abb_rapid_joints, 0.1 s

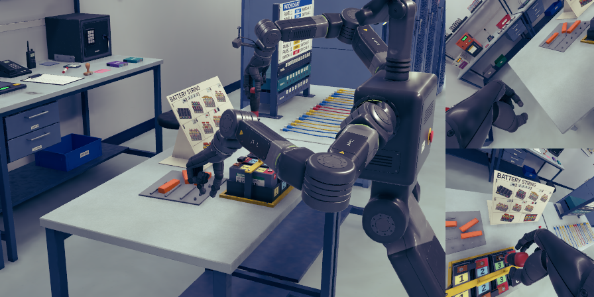R joints 129 38 -118 94 95 -86 93, 498 -224 310, -16 17 -97, 71 -67 -23, 39, tips 15 20 124, 24 74 126, 6 74 126, -10 40 66, -21 39 59. L joints 134 96 -127 128 76 -65 26, 366 372 201, 0 0 -100, -99 17 0, 6, tips 16 -32 124, 16 -62 126, 6 -43 74, -10 -40 66, -22 -39 59. Torso joints 374. Base. Camera -306 1658 792, 42 -85 -31, -90 -44 0
T_ROB_R: MoveAbsJ [128.5,38.2,-118.2,94.3,95.4,-86.0,93.2], vmax, fine, tool0;
T_ROB_R: g_MoveTo 39.1;
T_ROB_R: Set_thumb [15.3,19.7,124.3];
T_ROB_R: Set_index [23.7,73.8,125.9];
T_ROB_R: Set_middle [6.4,73.9,125.8];
T_ROB_R: Set_ring [-10.4,39.9,65.7];
T_ROB_R: Set_little [-21.3,39.2,59.5];
T_ROB_L: MoveAbsJ [134.3,96.4,-126.8,128.0,75.6,-64.6,26.1], vmax, fine, tool0;
T_ROB_L: g_MoveTo 6.0;
T_ROB_L: Set_thumb [15.5,-31.9,124.0];
T_ROB_L: Set_index [15.9,-62.5,125.7];
T_ROB_L: Set_middle [6.2,-43.3,73.9];
T_ROB_L: Set_ring [-9.8,-40.4,65.6];
T_ROB_L: Set_little [-21.6,-39.3,59.5];
Set_torso [373.8];
Set_base [0.0,0.0,0.0];

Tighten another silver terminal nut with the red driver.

T_ROB_R: MoveAbsJ [126.6,43.2,-114.8,95.4,95.4,-78.4,64.7], vmax, fine, tool0;
T_ROB_R: Set_thumb [15.3,19.2,124.4];
T_ROB_R: Set_middle [6.3,74.4,125.6];
T_ROB_R: Set_ring [-10.5,40.4,65.2];
T_ROB_R: Set_little [-21.5,39.3,59.5];
T_ROB_L: MoveAbsJ [134.2,96.4,-126.9,128.0,75.4,-64.5,26.2], vmax, fine, tool0;
T_ROB_L: g_MoveTo 6.2;
T_ROB_L: Set_thumb [15.4,-31.7,124.0];
T_ROB_L: Set_index [15.8,-62.4,125.7];
T_ROB_L: Set_middle [6.1,-43.3,74.0];
T_ROB_L: Set_little [-21.1,-39.4,58.8];
Set_torso [374.9];
Set_base [0.1,0.1,0.0];
